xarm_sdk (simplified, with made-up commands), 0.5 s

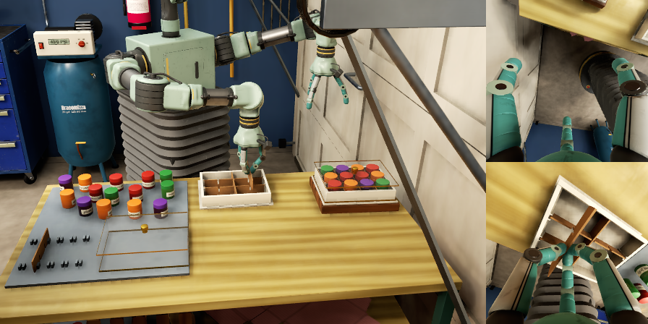R 514 -37 83, 0 0 -100, -54 -84 0, 0, tips 0 -9 146, 6 5 146, -6 5 146. L 490 307 234, 0 0 -100, 22 -98 0, 142, tips 0 82 147, 71 -41 147, -71 -41 147. Base. Camera 1525 -884 769, -69 56 -45, 63 78 0
right.set_servo_cartesian([513.6, -36.6, 82.9, 179.9, -0.1, -32.6])
right.set_gripper_position(0)
right.move_thumb(0.0, -8.9, 146.4)
right.move_index(5.7, 4.7, 145.9)
right.move_middle(-5.9, 4.7, 146.0)
left.set_servo_cartesian([489.6, 307.4, 234.3, 179.9, 0.2, 12.5])
left.set_gripper_position(850)
left.move_thumb(0.0, 82.0, 146.6)
left.move_index(71.1, -41.0, 146.5)
left.move_middle(-71.1, -41.1, 146.5)
base.move(0.0, 0.0, 0.0)

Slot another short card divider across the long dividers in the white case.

right.set_servo_cartesian([512.5, -37.6, 75.2, 181.6, 0.8, -32.5])
right.set_gripper_position(4)
right.move_thumb(0.0, 3.8, 139.9)
right.move_index(-9.1, -4.7, 135.9)
right.move_middle(9.0, -5.8, 135.9)
left.set_servo_cartesian([489.7, 307.3, 234.3, 179.9, 0.2, 12.5])
base.move(0.1, 0.0, 0.0)
